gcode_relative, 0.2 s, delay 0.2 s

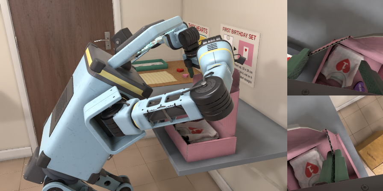R 507 -210 252, 28 -8 -96, -25 -97 1, 2. L 506 39 252, 29 7 -95, 23 -97 0, 95. Base. Camera -28 -1101 672, 21 90 -37, 97 -24 -4

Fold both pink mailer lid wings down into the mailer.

T1 G91 G1 X0.0 Y0.0 Z0.0 A0.0 B0.0 C0.0 S4.5
T2 G91 G1 X-4.9 Y2.5 Z0.1 A0.0 B-0.1 C-4.5 S91.9
